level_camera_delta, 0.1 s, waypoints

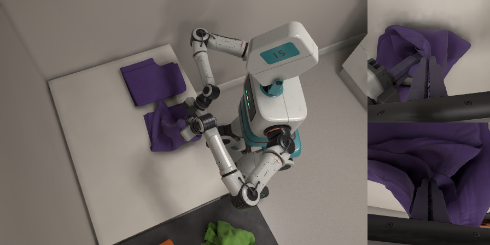R 56 1395 677, -53 75 -40, 60 0 -80, 4. L 79 1296 619, -25 93 28, -74 0 -67, 4. Base. Camera 2243, 5 89 46, 100 -6 0

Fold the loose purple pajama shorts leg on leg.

R503504496500500500530 L500500500500500500498 B500500500
